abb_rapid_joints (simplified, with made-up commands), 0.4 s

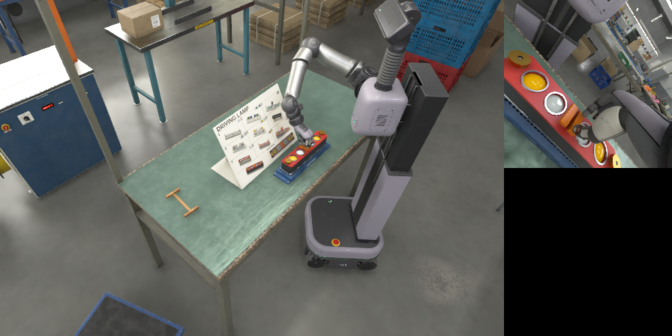R joints 114 24 57 111 -33 -53 -88, 323 48 905, -1 0 -100, -77 63 0, 9, tips 12 23 105, 12 55 106, 5 36 62, -8 34 55. Torso joints 745. Base. Camera 519 1135 1915, 2 -68 -74, -100 -5 1
MoveAbsJ [113.6,24.3,57.3,110.6,-32.9,-53.2,-87.6], v10, fine, tool0;
g_MoveTo 9.5;
Set_thumb [12.4,23.4,104.6];
Set_index [12.4,54.7,105.8];
Set_middle [5.3,36.2,62.2];
Set_ring [-8.2,34.0,55.4];
Set_torso [745.1];
Set_base [0.0,0.0,0.0];

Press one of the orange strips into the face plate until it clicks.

g_MoveTo 4.1;
Set_thumb [12.4,26.5,104.7];
Set_index [12.7,51.8,105.6];
Set_middle [5.3,36.7,62.5];
Set_ring [-8.2,33.0,55.4];
Set_base [0.1,-0.1,0.0];
